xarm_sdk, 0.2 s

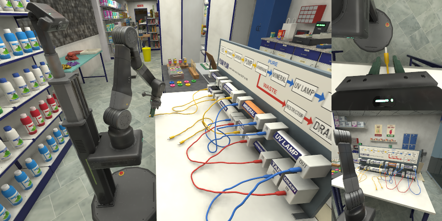R 242 226 16, -29 -4 -96, -14 99 0, 34. Base. Camera 305 -789 635, 4 86 -51, 100 -7 -5
arm.set_servo_cartesian([242.3, 226.2, 16.4, 179.9, -17.1, -171.7])
arm.set_gripper_position(265)
base.move(0.0, 0.0, 0.0)

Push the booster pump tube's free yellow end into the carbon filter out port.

arm.set_servo_cartesian([242.4, 226.2, 14.2, 180.1, -17.0, -171.8])
base.move(0.0, -0.1, 0.0)
